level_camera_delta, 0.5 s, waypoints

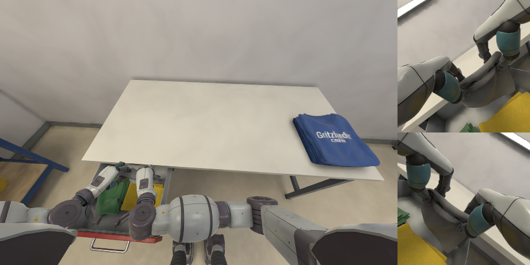R -242 667 206, -8 90 43, -17 -44 88, 5, tips 24 40 153, 27 67 154, 9 64 156. L -369 668 213, 14 90 42, -27 44 -86, 6, tips 23 -46 153, 30 -73 154, 6 -72 155. Base. Head 0 55. Camera 1488, 0 82 57, 100 0 0

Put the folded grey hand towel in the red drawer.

R495579424498500500495t502537484i502479490m498486492 L496579424498500500494t503466485i499522491m501513494 B500500500
